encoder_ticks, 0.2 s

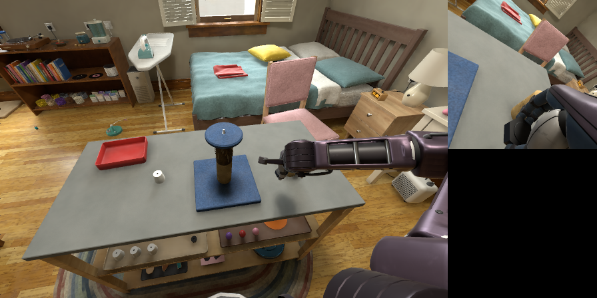R joints 112 77 -133 132 -139 76 -77, 393 -322 931, 0 0 -100, 80 -60 0, 30, tips 13 19 104, 17 61 105, 3 61 105, -10 55 102, -23 57 92. Torso joints 667. Base. Camera 106 -30 1395, 68 -23 -70, -33 -95 -1
3324,2919,530,3549,470,2912,1174,30,13,19,104,17,61,105,3,61,105,-10,55,102,-23,57,92,667,0,0,2048

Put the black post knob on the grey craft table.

3234,2928,500,3521,376,2889,1277,16,14,32,101,17,53,103,4,56,103,-10,56,102,-23,57,92,667,0,0,2048
